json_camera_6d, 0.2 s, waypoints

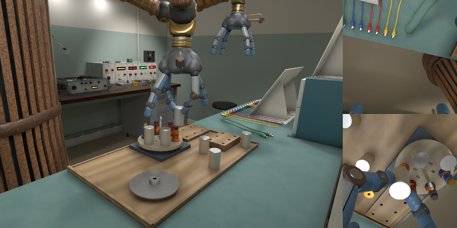R 25 -21 713, -2 96 26, -66 -21 72, 27, tips 0 -23 179, 119 0 175, 0 24 178, -121 0 175. L 303 -302 1107, -3 96 26, 31 26 -91, 195, tips 0 110 179, 110 0 179, 0 -110 179, -110 0 179. Camera 330, 3 -96 -26
{"right": {"position": [0.025, -0.021, 0.713], "rotation": [-0.750, 0.158, -0.642, -0.661, -0.212, 0.720], "gripper": 0.027, "thumb": [0.000, -0.023, 0.179], "index": [0.119, 0.000, 0.175], "middle": [0.000, 0.024, 0.178], "ring": [-0.121, 0.000, 0.175]}, "left": {"position": [0.303, -0.302, 1.107], "rotation": [0.950, -0.055, 0.307, 0.311, 0.260, -0.914], "gripper": 0.195, "thumb": [0.000, 0.110, 0.179], "index": [0.110, 0.000, 0.179], "middle": [0.000, -0.110, 0.179], "ring": [-0.110, 0.000, 0.179]}}

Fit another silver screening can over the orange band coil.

{"right": {"position": [0.018, -0.025, 0.728], "rotation": [-0.702, 0.171, -0.691, -0.712, -0.201, 0.673], "gripper": 0.013, "thumb": [0.000, -0.015, 0.174], "index": [0.116, 0.000, 0.177], "middle": [0.000, 0.012, 0.172], "ring": [-0.117, 0.000, 0.176]}, "left": {"position": [0.303, -0.302, 1.107], "rotation": [0.950, -0.055, 0.307, 0.311, 0.260, -0.914], "gripper": 0.195, "thumb": [0.000, 0.110, 0.179], "index": [0.110, 0.000, 0.179], "middle": [0.000, -0.110, 0.179], "ring": [-0.110, 0.000, 0.179]}}
